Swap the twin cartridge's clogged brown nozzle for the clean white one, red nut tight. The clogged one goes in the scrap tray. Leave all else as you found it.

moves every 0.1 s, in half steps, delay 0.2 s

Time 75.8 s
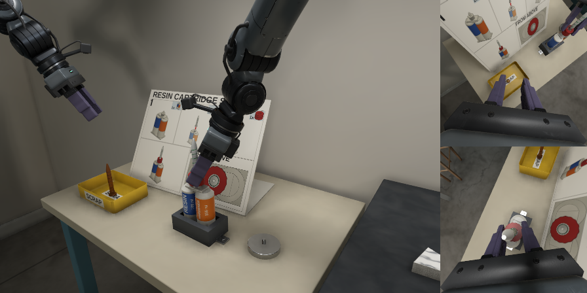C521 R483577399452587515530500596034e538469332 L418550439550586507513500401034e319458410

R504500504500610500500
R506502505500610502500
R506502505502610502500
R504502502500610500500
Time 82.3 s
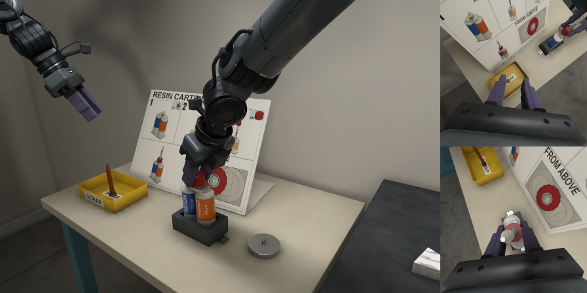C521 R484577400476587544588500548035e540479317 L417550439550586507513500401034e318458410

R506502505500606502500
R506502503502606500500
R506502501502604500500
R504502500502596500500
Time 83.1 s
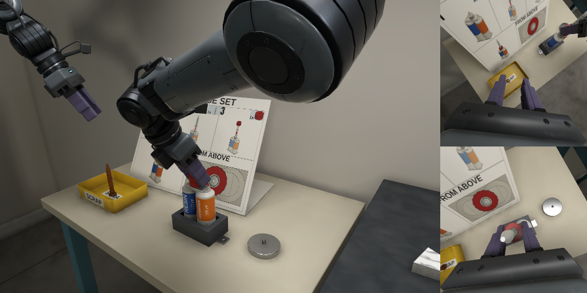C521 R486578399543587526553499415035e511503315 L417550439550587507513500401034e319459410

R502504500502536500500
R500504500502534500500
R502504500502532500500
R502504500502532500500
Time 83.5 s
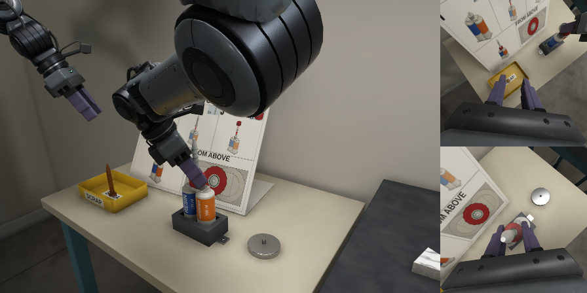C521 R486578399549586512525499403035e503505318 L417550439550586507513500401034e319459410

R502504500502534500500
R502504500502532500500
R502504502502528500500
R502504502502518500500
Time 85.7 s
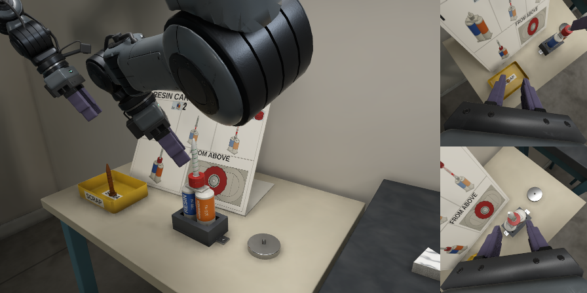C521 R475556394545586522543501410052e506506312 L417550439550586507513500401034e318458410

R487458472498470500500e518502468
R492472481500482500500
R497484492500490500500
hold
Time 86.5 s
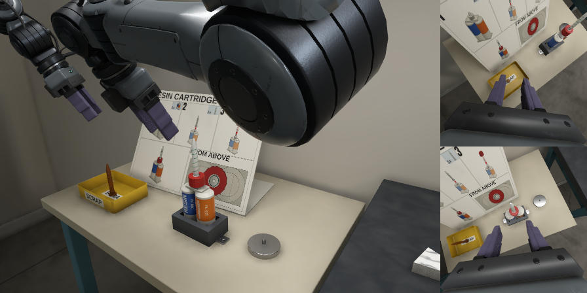C521 R471545387538587532565500424052e511506304 L417550439550586507513500401034e319459410

hold
hold
hold
hold
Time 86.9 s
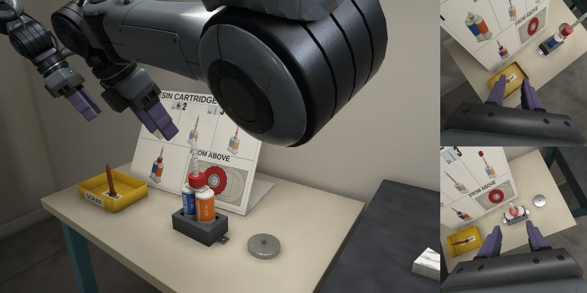C521 R472545387538587532564500424052e511506304 L417550439550586507513500401034e319459410

hold
hold
hold
hold
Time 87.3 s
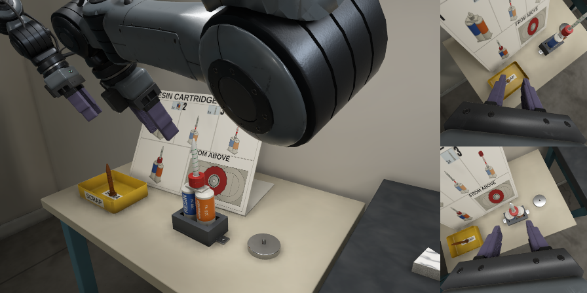C521 R472545387538587532564500424052e511506304 L417550439550586507513500401034e319459410

done
